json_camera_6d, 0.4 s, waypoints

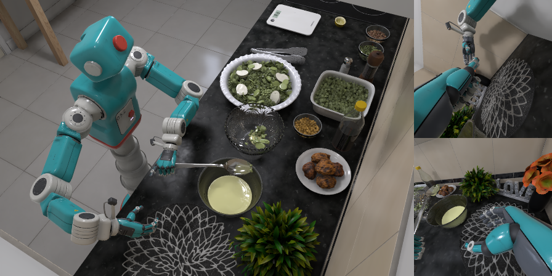R -154 200 891, 43 -34 83, 79 58 -18, 41, tips 10 6 82, 14 56 82, 3 56 82, -8 56 81, -18 58 72. L -130 126 1035, 0 93 37, 24 -36 90, 0, tips 36 -66 51, 15 -31 37, 3 -30 35, -8 -28 32, -20 -28 31. Camera 1936, -4 -58 -82
{"right": {"position": [-0.154, 0.200, 0.891], "rotation": [0.425, -0.737, -0.525, 0.794, 0.582, -0.175], "gripper": 0.041, "thumb": [0.010, 0.006, 0.082], "index": [0.014, 0.056, 0.082], "middle": [0.003, 0.056, 0.082], "ring": [-0.008, 0.056, 0.081], "little": [-0.018, 0.058, 0.072]}, "left": {"position": [-0.130, 0.126, 1.035], "rotation": [-0.970, -0.091, 0.226, 0.244, -0.361, 0.900], "gripper": 0.000, "thumb": [0.036, -0.066, 0.051], "index": [0.015, -0.031, 0.037], "middle": [0.003, -0.030, 0.035], "ring": [-0.008, -0.028, 0.032], "little": [-0.020, -0.028, 0.031]}}

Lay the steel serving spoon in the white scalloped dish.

{"right": {"position": [-0.154, 0.200, 0.891], "rotation": [0.425, -0.738, -0.525, 0.794, 0.582, -0.175], "gripper": 0.041, "thumb": [0.010, 0.005, 0.082], "index": [0.014, 0.055, 0.083], "middle": [0.003, 0.056, 0.082], "ring": [-0.008, 0.056, 0.081], "little": [-0.018, 0.058, 0.072]}, "left": {"position": [-0.124, 0.148, 1.076], "rotation": [-0.938, -0.165, 0.304, 0.344, -0.340, 0.875], "gripper": 0.000, "thumb": [0.036, -0.066, 0.051], "index": [0.016, -0.033, 0.037], "middle": [0.003, -0.033, 0.034], "ring": [-0.009, -0.031, 0.030], "little": [-0.020, -0.029, 0.030]}}
